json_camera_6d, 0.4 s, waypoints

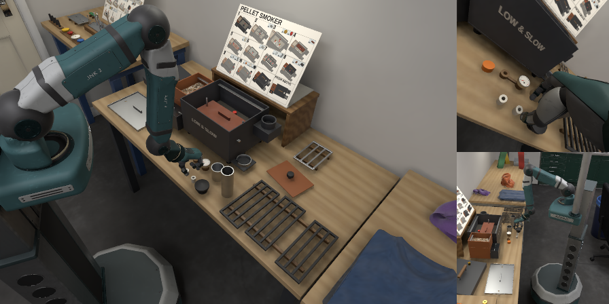R -137 69 1136, -1 71 70, 83 -39 41, 20, tips 15 23 124, 16 71 125, 6 44 74. Base. Camera 1658, 1 -71 -70
{"arm": {"position": [-0.137, 0.069, 1.136], "rotation": [-0.564, -0.584, 0.584, 0.826, -0.388, 0.410], "gripper": 0.020, "thumb": [0.015, 0.023, 0.124], "index": [0.016, 0.071, 0.125], "middle": [0.006, 0.044, 0.074]}, "base": [0.000, 0.000, 0.000]}

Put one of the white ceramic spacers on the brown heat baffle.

{"arm": {"position": [-0.137, 0.101, 1.171], "rotation": [-0.565, -0.588, 0.579, 0.825, -0.393, 0.406], "gripper": 0.020, "thumb": [0.015, 0.023, 0.124], "index": [0.015, 0.071, 0.125], "middle": [0.006, 0.044, 0.074]}, "base": [0.000, 0.000, 0.000]}
